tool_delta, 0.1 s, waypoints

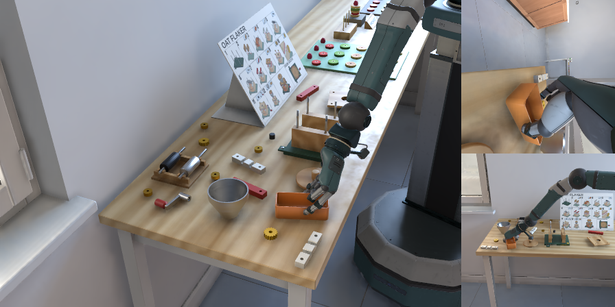R 151 813 1020, -59 80 5, -9 0 -100, 36, tips 16 11 124, 15 81 125, 6 45 63. Base. Camera 849, -3 54 84, 100 5 0

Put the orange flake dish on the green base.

R499500500500501500485t500516498i502483498m500500500 B500500500
